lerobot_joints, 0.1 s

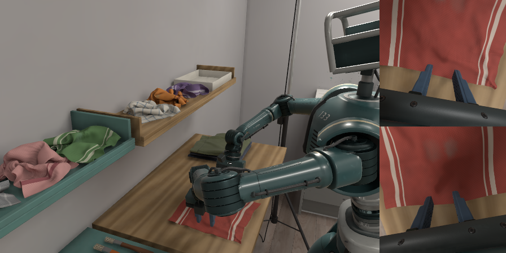R joints 74 44 -99 101 -97 60 -31, 437 -137 839, 1 26 -97, 100 -3 0, 38. L joints 80 38 -106 98 -93 56 -32, 443 107 841, -1 -27 -96, -100 3 0, 39. Torso joints 425. Base. Camera 138 973 1509, 37 -87 -33, -92 -39 1
{"right_j1.pos": 74.3, "right_j2.pos": 43.9, "right_j3.pos": -98.9, "right_j4.pos": 101.0, "right_j5.pos": -97.3, "right_j6.pos": 59.8, "right_j7.pos": -31.5, "right_grip.pos": 34, "left_j1.pos": 80.3, "left_j2.pos": 37.8, "left_j3.pos": -106.2, "left_j4.pos": 98.1, "left_j5.pos": -92.9, "left_j6.pos": 55.9, "left_j7.pos": -32.0, "left_grip.pos": 35, "t1.pos": 424.6, "forward.pos": 0.0, "left.pos": 0.0, "turn_left.pos": 0.0}

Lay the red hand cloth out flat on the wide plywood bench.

{"right_j1.pos": 72.9, "right_j2.pos": 43.5, "right_j3.pos": -99.4, "right_j4.pos": 99.9, "right_j5.pos": -98.5, "right_j6.pos": 58.4, "right_j7.pos": -31.3, "right_grip.pos": 34, "left_j1.pos": 78.8, "left_j2.pos": 36.6, "left_j3.pos": -106.5, "left_j4.pos": 96.0, "left_j5.pos": -93.4, "left_j6.pos": 55.0, "left_j7.pos": -33.2, "left_grip.pos": 36, "t1.pos": 424.8, "forward.pos": 0.0, "left.pos": -0.1, "turn_left.pos": 0.0}
